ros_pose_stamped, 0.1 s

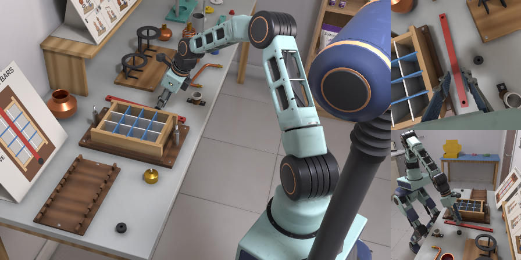R 650 -212 805, 36 10 -93, 27 -96 0, 33. Base. Camera -145 747 1807, 41 -62 -67, -80 -60 6
pose: {position: {x: 0.6496, y: -0.2119, z: 0.8046}, orientation: {x: -0.973, y: -0.133, z: -0.187, w: 0.027}}
gripper: {position: 0.0330}
base: {forward: 0.0000, left: 0.0000, turn_left: 0.000}

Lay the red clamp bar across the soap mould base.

pose: {position: {x: 0.6514, y: -0.2127, z: 0.7856}, orientation: {x: -0.972, y: -0.134, z: -0.190, w: 0.025}}
